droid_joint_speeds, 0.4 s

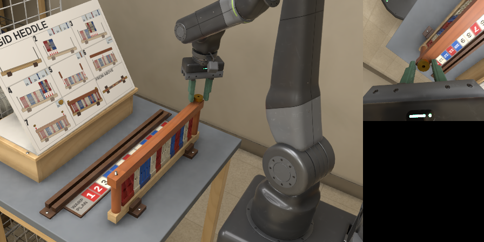R joints 19 23 102 0 54 24, 405 -190 173, 0 0 -100, 68 73 0, 36. Torso joints 503. Base. Camera -11 744 801, 36 -73 -58, -86 -50 9

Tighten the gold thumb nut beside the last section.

[0.00, 0.00, 0.00, 0.00, 0.00, -1.95, 0.67, 0.000, 0.000, 0.000, 0.000]
